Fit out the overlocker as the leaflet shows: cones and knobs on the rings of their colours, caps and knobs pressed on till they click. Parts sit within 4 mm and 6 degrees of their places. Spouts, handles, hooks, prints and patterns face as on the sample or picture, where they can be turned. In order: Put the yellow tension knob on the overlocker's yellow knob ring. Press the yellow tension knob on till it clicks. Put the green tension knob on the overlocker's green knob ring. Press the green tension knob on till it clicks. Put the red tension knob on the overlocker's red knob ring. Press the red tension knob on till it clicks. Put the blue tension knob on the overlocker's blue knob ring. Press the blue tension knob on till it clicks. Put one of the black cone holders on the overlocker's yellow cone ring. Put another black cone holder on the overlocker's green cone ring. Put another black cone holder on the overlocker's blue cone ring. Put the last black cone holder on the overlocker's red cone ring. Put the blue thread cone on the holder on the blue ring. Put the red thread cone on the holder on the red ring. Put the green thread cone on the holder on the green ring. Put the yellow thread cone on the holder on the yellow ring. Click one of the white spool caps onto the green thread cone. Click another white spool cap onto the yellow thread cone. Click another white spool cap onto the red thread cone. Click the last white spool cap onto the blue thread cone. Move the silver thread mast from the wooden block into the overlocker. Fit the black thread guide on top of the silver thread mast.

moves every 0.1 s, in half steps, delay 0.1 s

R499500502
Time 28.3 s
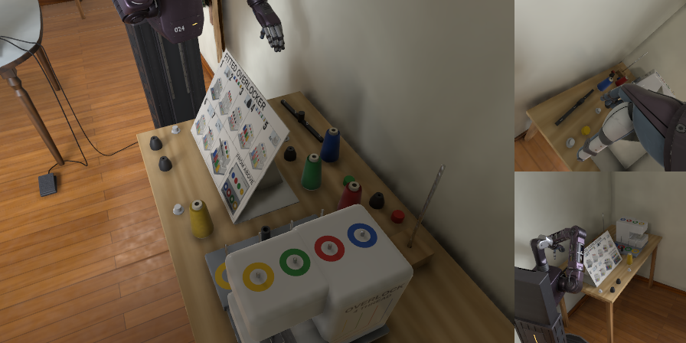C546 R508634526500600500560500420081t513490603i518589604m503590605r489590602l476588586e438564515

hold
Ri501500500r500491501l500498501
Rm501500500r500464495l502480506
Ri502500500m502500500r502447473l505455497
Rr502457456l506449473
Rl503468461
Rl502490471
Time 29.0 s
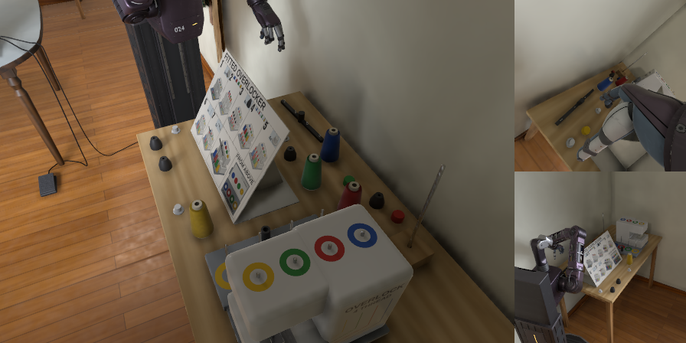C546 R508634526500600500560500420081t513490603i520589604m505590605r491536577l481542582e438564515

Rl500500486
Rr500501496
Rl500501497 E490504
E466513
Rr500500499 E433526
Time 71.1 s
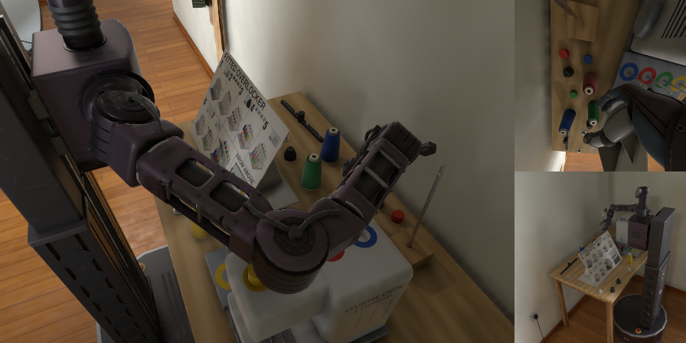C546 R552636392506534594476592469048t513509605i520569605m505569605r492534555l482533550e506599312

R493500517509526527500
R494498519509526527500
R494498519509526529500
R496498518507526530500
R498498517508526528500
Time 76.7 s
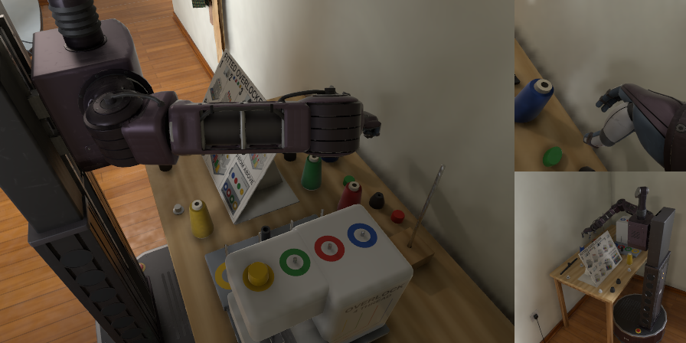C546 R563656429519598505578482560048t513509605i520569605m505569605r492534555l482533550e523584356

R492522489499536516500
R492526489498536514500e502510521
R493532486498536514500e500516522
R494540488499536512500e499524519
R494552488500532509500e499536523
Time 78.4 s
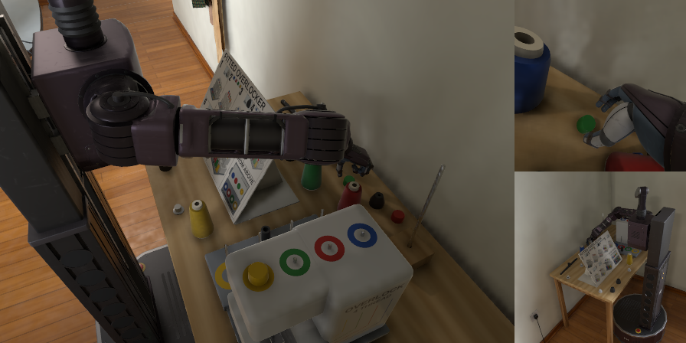C546 R560680423500600499599500512048t513509605i520569605m505569605r492534555l482533550e521598366

R498532501
R498526501
R499516498500500500500
R498506501
hold
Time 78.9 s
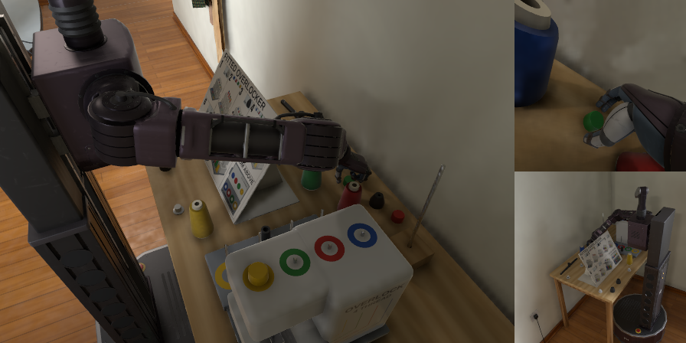C546 R560687423500600500599500512048t513509605i520569605m505569605r492534555l482533550e520604367

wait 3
R497500499t500504500i500495500m500495500
R497502499
Ri500495500m500495500
Rt500504500i500495500m500495500
Rt500504500i500495500m500495500
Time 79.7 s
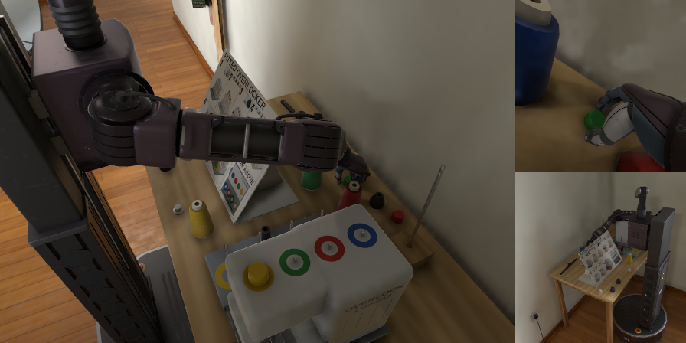C546 R560687423500600500599500512039t513512605i520564605m505564605r492534555l482533550e520604367

Rt500504500i500495500m500495500
Rt500505500i500495500m500495500
Rt500505500i500495500m500495500
Rt500506500i500495500m500495500
Rt500504499i500498499m500498499
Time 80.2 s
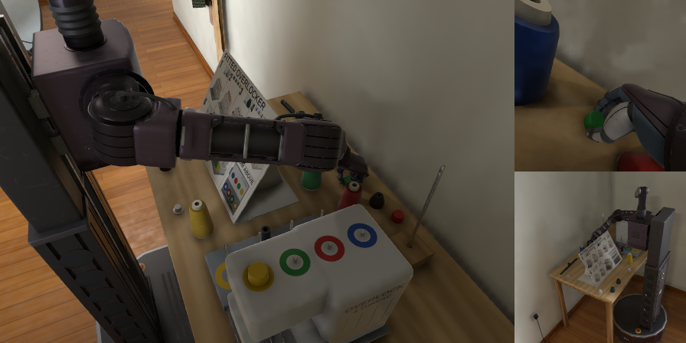C546 R560687423500600500599500512027t513517605i520557606m505557606r492534555l482533550e520604367

Rt501512497i499496499m500496498r500500499l500500499
R498498501t501519495i499493498m500493497r500500497l500500498
R498494501t502519495i499491498m500492497l501500498
R498484501t502519495i499490497m500490496l501500498e504484503
R498470501i498490497r500500498l501500498
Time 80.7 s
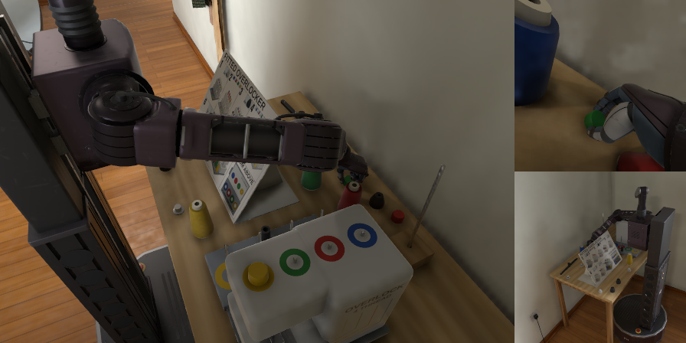C546 R560687423500600500599500512024t513520604i520556605m505557605r492534553l482533548e520604367

R498456501r500500498l500500498
R496432497r500500498l500500498
R495412496500498500500
R493398490500496500500r500500498l500500498e508430464
R490392485500496500500
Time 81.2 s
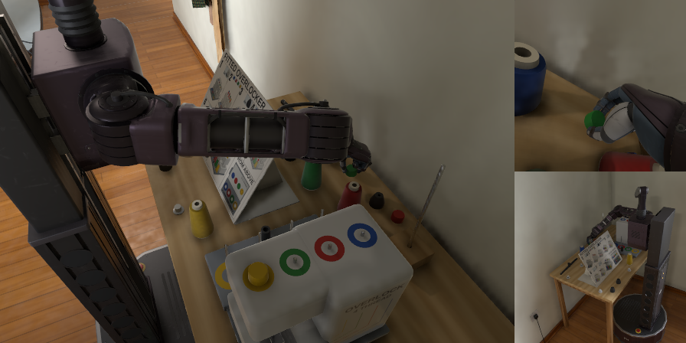C546 R560673422501600500599499512024t513520605i520556605m505556605r492533550l482533546e522594363

R487392475498494501500
R482394466500490500500r499501499l500501499e493428438
R476404454500486500500e486430430
R472410442500484500500
R467422432498482501500
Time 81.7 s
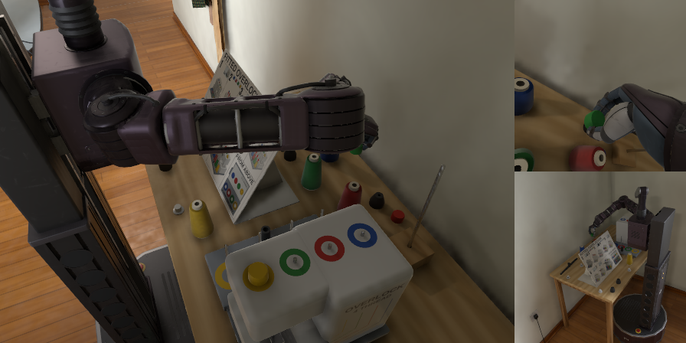C546 R556644413501600500598499521024t513520605i520556605m505556605r491534548l482534544e520573344

R462434423498480501500m499491497r500501499l500501499
R457446414500476500500
R455456409501474502500
R454464407501474502500
R453466405498474501500
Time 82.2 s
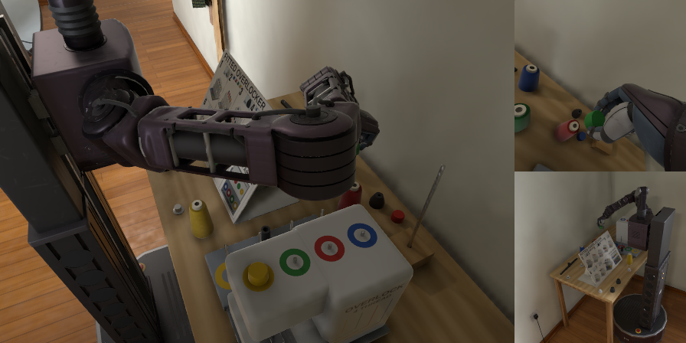C546 R547631395501600501593499538024t513520605i520556605m504556605r492535547l482535543e511569321

R452466403498474501500
R451468406498474501500
R449468407500472500500
R448470408500474500500
R447474406500474500500
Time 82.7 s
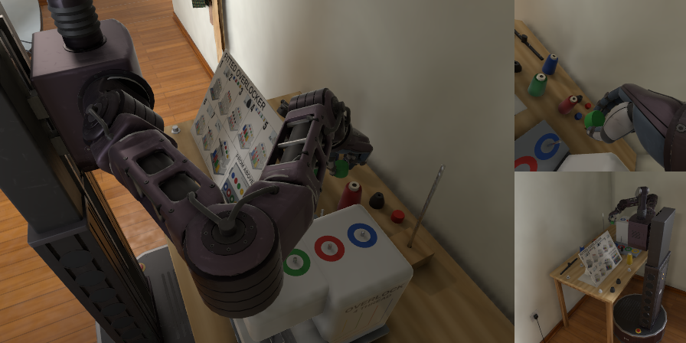C546 R535622370501600501582498558024t513520605i520556605m504556605r492535547l482535543e488579295

R448476405498474501500
R448480405498474501500e400568468
R447482403499476503500e402548477
R447488403499476503500e402526481
R448492405498476501500e408510487
